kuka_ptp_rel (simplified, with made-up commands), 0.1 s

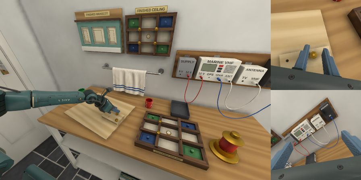R joints -17 53 76 138 -101 68 35, 345 -437 408, 100 4 -7, 1 -92 -40, 110. L joints 98 72 -117 102 -90 30 -3, 532 322 66, 55 -34 -77, -53 -85 0, 29. Torso joints 297. Base. Head 21 30. Camera 114 32 500, 81 31 -50, 35 -94 0

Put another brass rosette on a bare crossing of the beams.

L: PTP_REL {A1 -1.02, A2 -0.50, A3 -0.17, A4 -0.67, A5 -0.18, A6 -1.10, A7 -0.12}
